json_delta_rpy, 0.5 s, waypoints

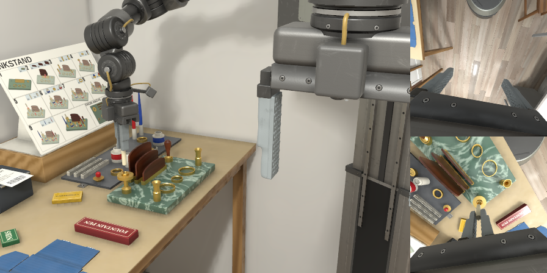R 407 -449 960, 0 0 -100, -8 100 0, 11. L 570 396 1232, 0 -1 -100, -50 87 -1, 110. Base. Camera 858 633 1398, -52 -79 -34, -83 55 -1

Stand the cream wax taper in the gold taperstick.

{"right": {"position": {"x": 0.0, "y": 1.8, "z": -11.4}, "rotation": {"roll": 0.2, "pitch": -0.2, "yaw": -0.1}, "grip": 0.07}, "left": {"position": {"x": -0.5, "y": -0.9, "z": 0.3}}, "base": {"forward": 0.3, "left": 0.0, "turn_left": 0.0}}
